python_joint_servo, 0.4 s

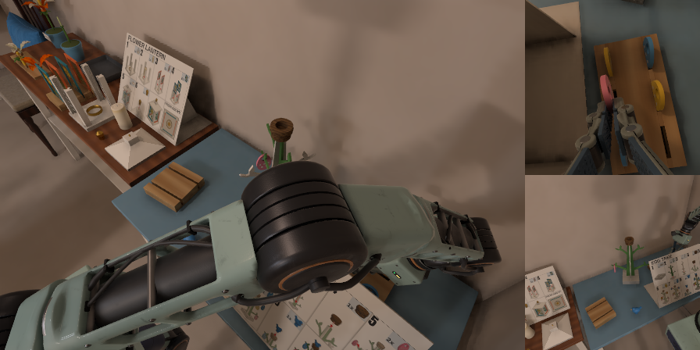R joints 32 56 4 71 17 70 -138, 548 -187 121, -7 41 -91, 98 18 1, 5. Torso joints 410. Base. Camera 189 -236 780, 45 47 -76, 73 -68 1
arm.servo_j([0.553, 0.979, 0.071, 1.240, 0.294, 1.217, -2.401])
arm.gripper.move(0.005)
torso.move(0.410)
base.move(0.000, 0.000, 0.000)

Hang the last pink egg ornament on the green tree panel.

arm.servo_j([0.427, 0.947, 0.133, 1.207, 0.133, 1.338, -2.575])
arm.gripper.move(0.000)
